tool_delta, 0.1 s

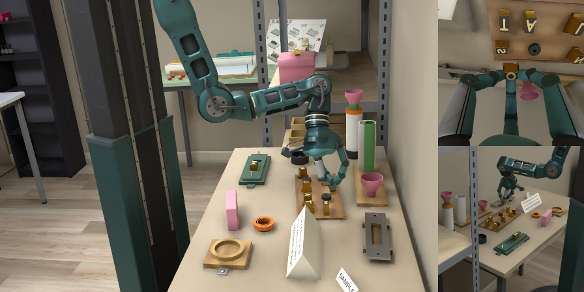R 247 555 1090, 30 95 -2, 55 -15 82, 11, tips 0 -20 152, 17 10 152, -1 1 149. Base. Camera 647, -4 36 93, 99 10 0

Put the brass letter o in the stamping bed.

R538525475485486483489t500508497i490494495m505497497
